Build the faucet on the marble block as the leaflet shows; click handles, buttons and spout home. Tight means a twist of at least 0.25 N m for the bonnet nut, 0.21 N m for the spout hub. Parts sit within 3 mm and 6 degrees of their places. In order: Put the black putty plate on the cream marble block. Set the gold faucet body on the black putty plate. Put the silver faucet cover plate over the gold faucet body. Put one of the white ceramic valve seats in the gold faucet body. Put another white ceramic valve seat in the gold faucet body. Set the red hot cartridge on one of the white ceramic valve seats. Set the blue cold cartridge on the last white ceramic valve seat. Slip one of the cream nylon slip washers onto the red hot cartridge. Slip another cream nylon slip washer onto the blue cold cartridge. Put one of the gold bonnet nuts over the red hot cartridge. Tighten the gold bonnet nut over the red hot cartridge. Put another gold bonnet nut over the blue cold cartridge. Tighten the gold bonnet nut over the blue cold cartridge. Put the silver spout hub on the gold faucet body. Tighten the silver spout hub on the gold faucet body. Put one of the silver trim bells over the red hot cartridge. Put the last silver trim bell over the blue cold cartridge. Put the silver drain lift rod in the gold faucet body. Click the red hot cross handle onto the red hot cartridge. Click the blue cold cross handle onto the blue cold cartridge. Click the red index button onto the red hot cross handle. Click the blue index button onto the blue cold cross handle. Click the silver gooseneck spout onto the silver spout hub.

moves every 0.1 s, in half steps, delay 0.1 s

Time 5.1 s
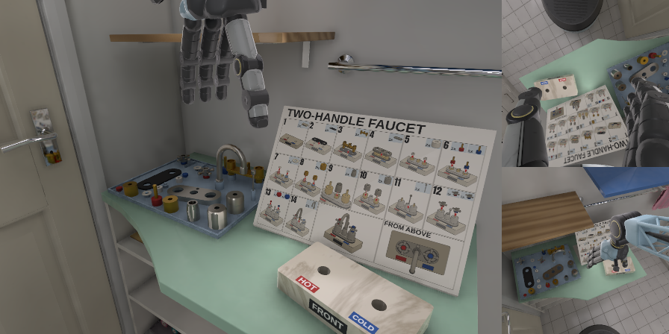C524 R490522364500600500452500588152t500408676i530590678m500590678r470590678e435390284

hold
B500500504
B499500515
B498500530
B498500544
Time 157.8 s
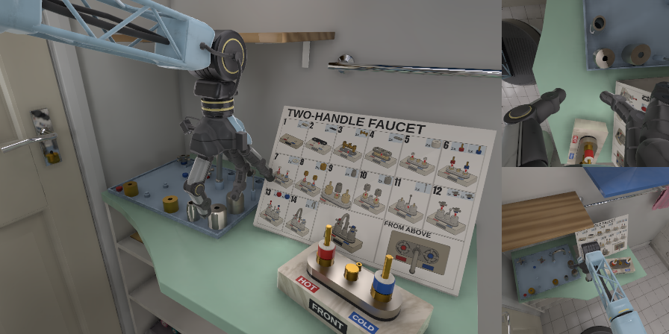C524 R480577391500600500564501577059t500455676i530621661m500537678r470624657e412489300

R423502559502496501500t500502500i500504496m500499500r500501500
R425504559502494501500t500505500
R425504561t500505500
R425506561499496502500t500501500m500501500
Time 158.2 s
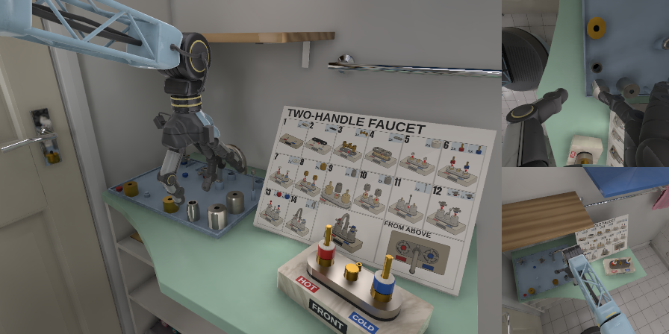C524 R463578404500600500561500579054t500458676i530620661m500535678r470625657e410490304

R425506559499494502500t500502499i500503497m500496499r500499501
R425504559t500503500m500501500r500501499
R423504559502496501500i500503497r500501499
R425506559502494501500i500503497r500501499
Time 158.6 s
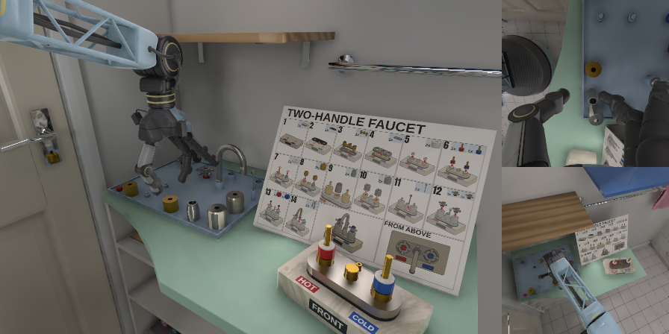C524 R446579417499600500559501581051t500461676i530619662m500534678r470624658e409492311

R426506558500494500500i500506494m500501500
R425506559500496500500
R423508561502496501500r500502498
R428508558502496501500
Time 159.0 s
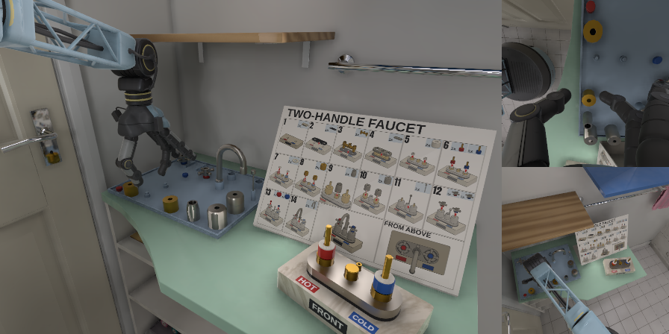C524 R432580428500600500556501583051t500462676i530618662m500536678r470623658e408494318

R432510553502496501500
R441512546501496503500
R452516537501496503500
R468518527
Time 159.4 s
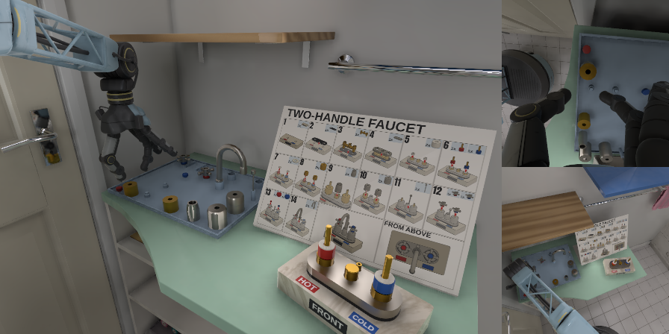C524 R416583441499600500553501585051t500462676i530619662m500536678r470623659e406498328

R480520516500498500500
R491514508
R497506501
hold
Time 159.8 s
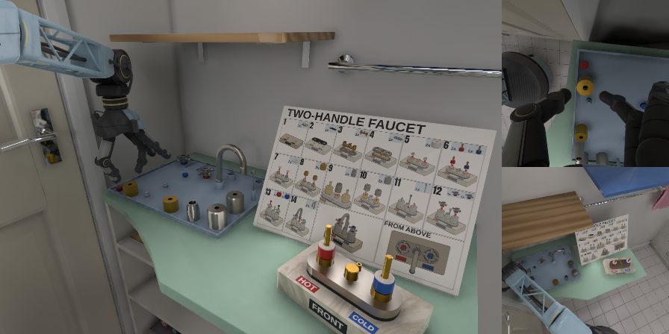C524 R412586444499600500552501585051t500462676i530619662m500536678r470623659e405500331

hold
hold
R500510500
R500524500
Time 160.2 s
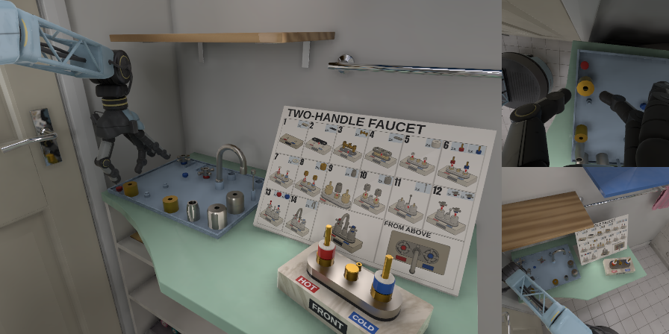C524 R412587444499600500552501585051t500462676i530619662m500536678r470623659e405500331

R502532501
R502532501
R501528498
R501522498
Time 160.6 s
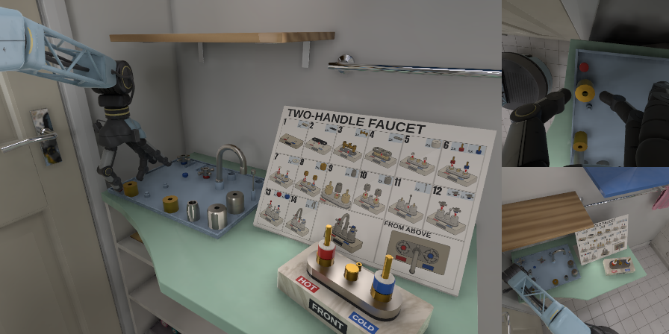C524 R412594444499600500552501585051t500462676i530619662m500536678r470623659e405500332

R500514500
R500508500
hold
hold
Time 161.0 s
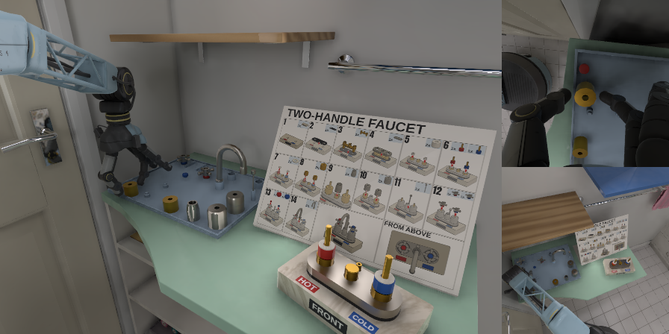C524 R412596444499600500552501585051t500462676i530619662m500536678r470623659e406501333

R500500500t500502500m500498500r500502498
Rt500505500m500495500
Rt500505500
Rt500505500m500495500
Rt500505500m500495500
Rt500505500m500495500
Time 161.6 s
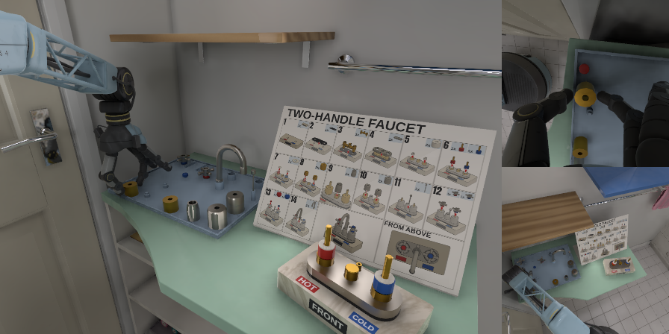C524 R412596444499600500552501585041t500467676i530619662m500531678r470622659e406501333

Rt500505500m500495500
Rt500503499i500505495m500495499r500502498
Rt500508497i500502498m500488496r500499501
Rt500512496i500498501m500480493r500495504
Rt500513496i500495504m500480493r500492506
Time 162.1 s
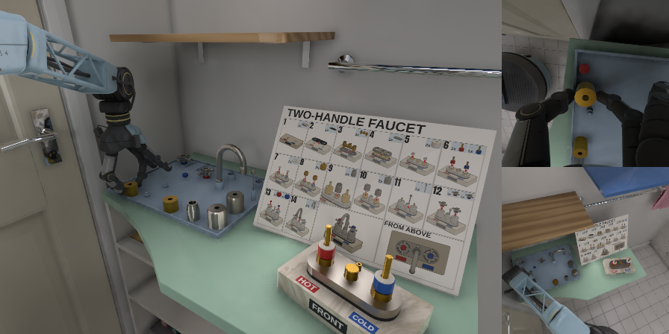C524 R412596444499600500552501585034t500470676i530618663m500528678r470621661e406501332

Rt500513496i500495504m500479493r500491507
Ri500497502r500492506
Ri500497502r500492505
Rr500496503
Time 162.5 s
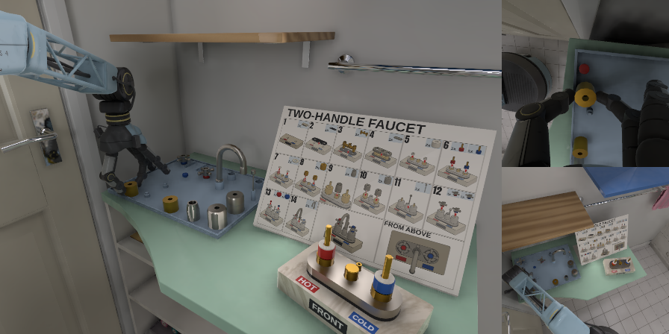C524 R412596444499600500552501585033t500471676i530610669m500527678r470611668e406501333

R501496498i500497502r500497502
R503484497r500496502
R508470494r500499500
R525462483500494500500
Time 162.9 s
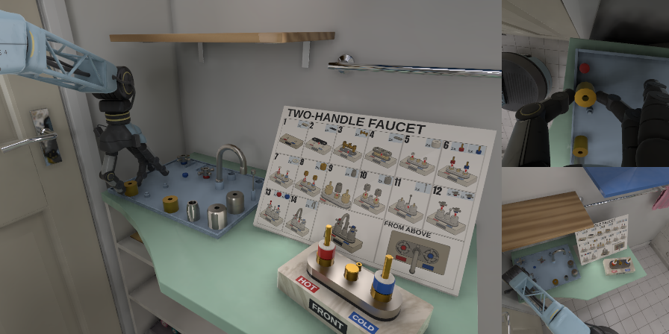C524 R413594444499600500552501585033t500471676i530607671m500527678r470603674e406500331

R542462470500490500500
R559464456500486500500
R571466446498482499500
R579468440498480499500
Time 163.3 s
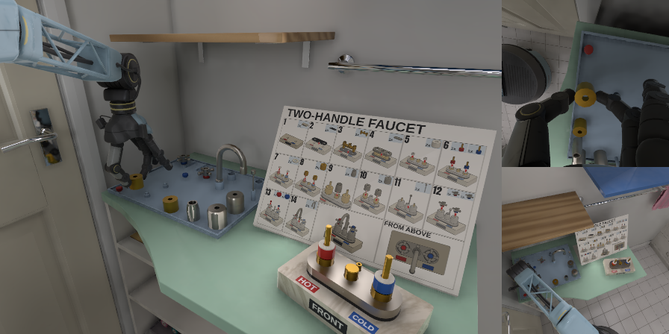C524 R423586436499600500544500590033t500471676i530607671m500527678r470601675e408496323

R581470441500480500500
R582472439500480500500
R582474439498482499500
R582476439498482499500
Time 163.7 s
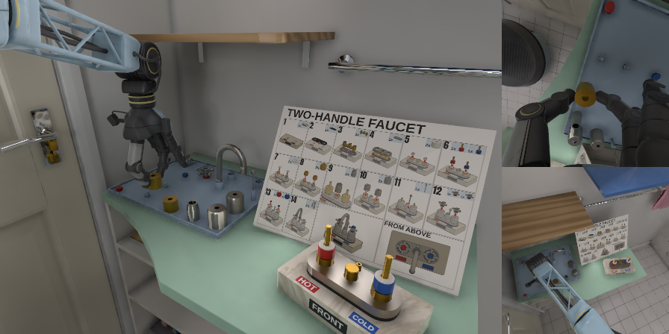C524 R438581425499600500532500595033t500471676i530607671m500527678r470601675e410493315

R582478439498480499500
R582478437500480500500
R582478439500480500500
R584478437499480497500
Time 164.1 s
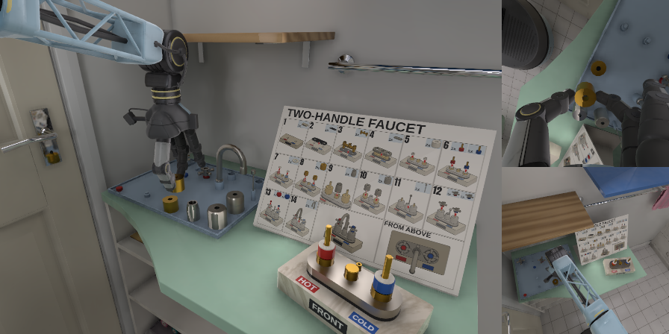C524 R458575410499600500515500599033t500471676i530607671m500527678r470601675e413490305

R583480439499480497500
R582478437498480499500
R582480437498480499500
R583482439500480500500
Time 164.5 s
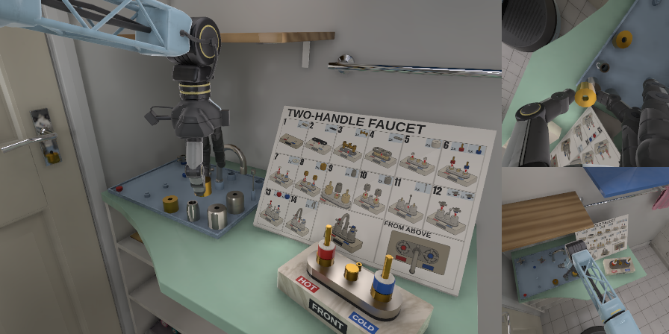C524 R476571396499600500500500600033t500471676i530607671m500527678r470601675e415489300

R583480439500480500500
R584480437498480499500
R582480439499480497500
R582482437499482497500
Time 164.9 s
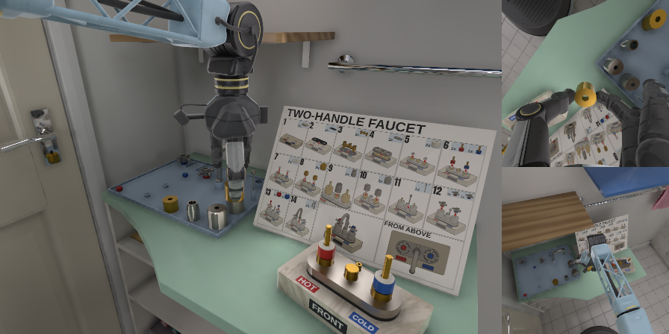C524 R492567384499600500486500599033t500471676i530607671m500527678r470601675e418489298

R582482437500482500500
R583484439500480500500
R583482439498480499500
R577484441498482499500
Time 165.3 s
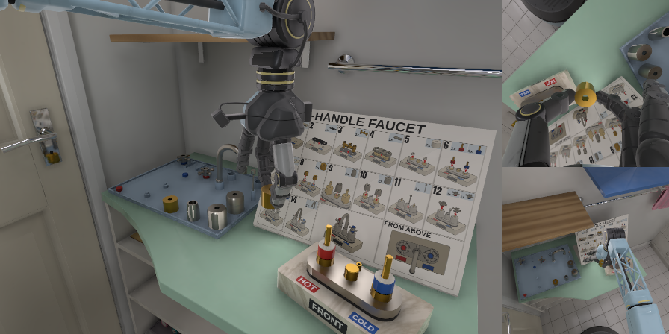C524 R512562369499600500469500595033t500471676i530607671m500527678r470601675e425491296

R571490446501484498500
R559492454501486498500
R547498465498488499500
R533510477498492499500
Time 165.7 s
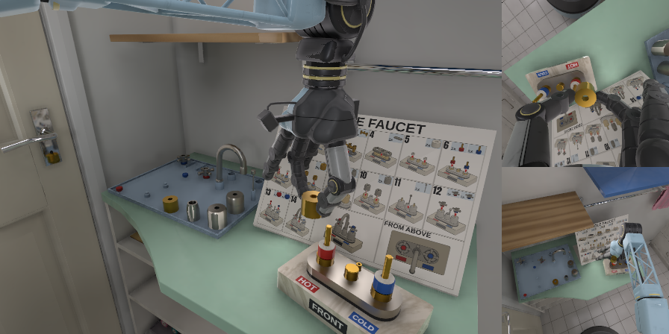C524 R527560358499600500458500591033t500471676i530607671m500527678r470601675e431493296

R518518485
R507526492501498498500
R503532499
R500532500
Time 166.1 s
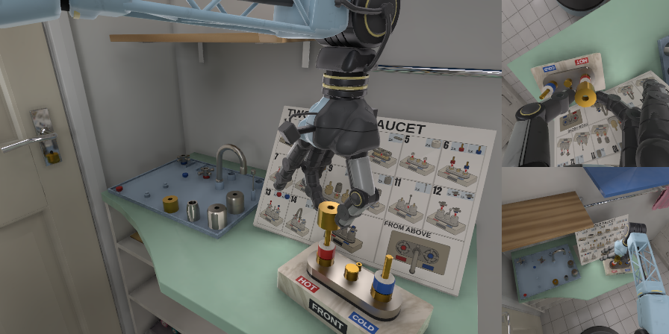C524 R530565356500600500455500589033t500471676i530607671m500527678r470601675e433493296

R499526502
R498516499
hold
hold
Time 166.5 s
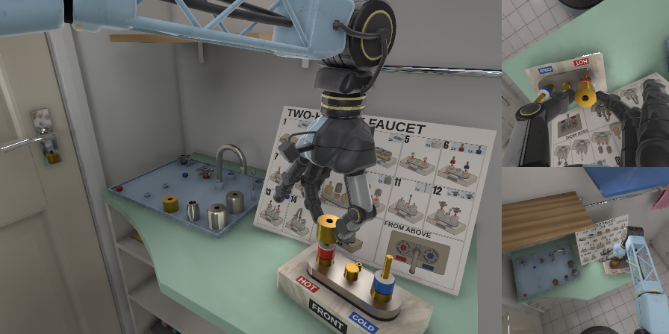C524 R530570356500600500455500589033t500471676i530607671m500527678r470601675e433493296

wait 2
R500500500
R500504500499502502500
R500506500
R500508500
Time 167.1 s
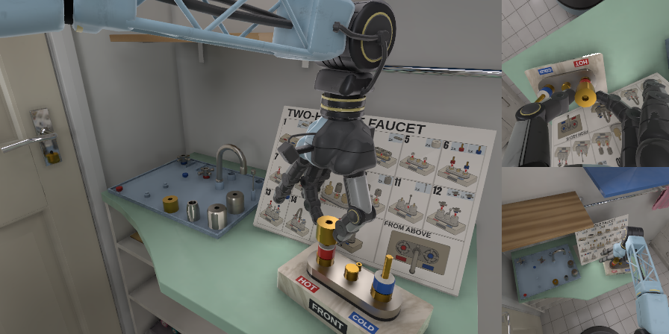C524 R530571356499600499456500590033t500471676i530607671m500527678r470601675e433493296

R498510499
R500512500
R500512500
R500510500
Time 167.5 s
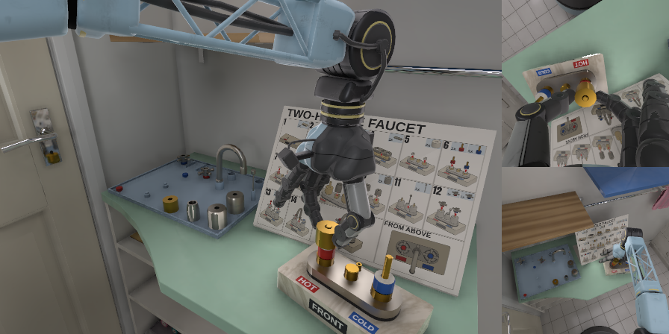C524 R530573356499600499456500590033t500471676i530607671m500527678r470601675e433493296

R500510500
R500510500
R500512500
R500510500
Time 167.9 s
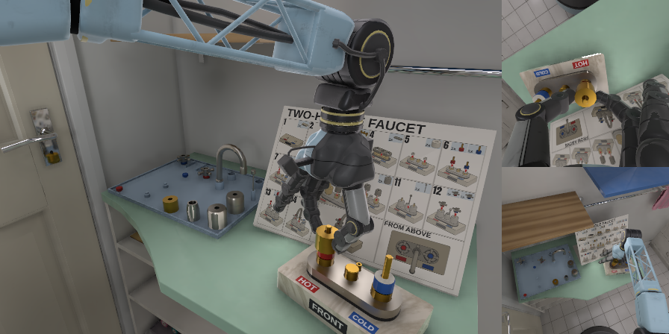C524 R530575356499600499456500590033t500471676i530607671m500527678r470601675e433493296

R500510500
R498510499
R500512500
R500510500
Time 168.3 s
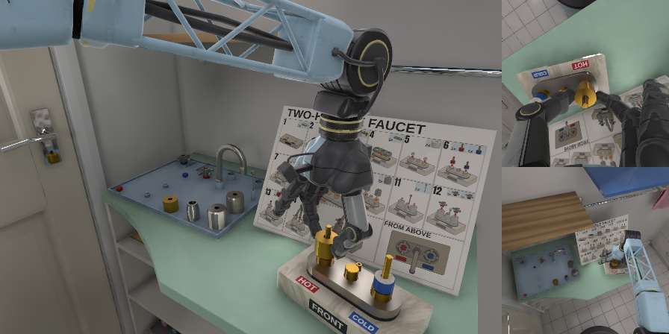C524 R530578356499600499456500590033t500471676i530607671m500527678r470601675e434494297

R500510500
R501508498
R500506500
R500500500
